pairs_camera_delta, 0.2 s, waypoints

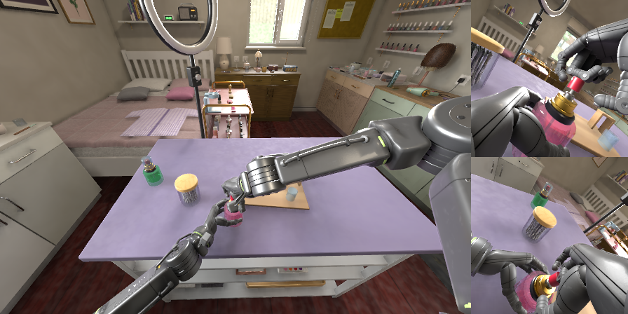R -8 141 480, -1 81 58, -58 -48 66, 27, tips 13 12 91, 13 67 91, 6 36 62, -8 33 56, -18 33 50. L 0 181 530, 91 -4 41, 33 67 -67, 56, tips 12 -5 104, 16 -73 105, 3 -73 105, -11 -73 102, -24 -70 92. Base. Camera 520, 0 -78 -62

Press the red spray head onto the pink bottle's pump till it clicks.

R: position x=+1 y=+7 z=+3 rotation rx=-0.4 ry=+0.0 rz=-0.1 grip=+1 thumb thumb_x=+0 thumb_y=+0 thumb_z=+0 index index_x=+0 index_y=+0 index_z=+0 middle middle_x=-1 middle_y=+3 middle_z=+6 ring ring_x=+0 ring_y=+0 ring_z=+0 little little_x=+0 little_y=+0 little_z=+0 | L: position x=+0 y=-1 z=-1 rotation rx=+0.1 ry=-0.1 rz=+0.1 grip=-15 thumb thumb_x=+2 thumb_y=-36 thumb_z=-7 index index_x=+1 index_y=+18 index_z=-2 middle middle_x=+1 middle_y=+9 middle_z=-2 ring ring_x=+1 ring_y=+4 ring_z=+0 little little_x=+2 little_y=+4 little_z=+0 | base forward=+0 left=+0 turn_left=+0.0
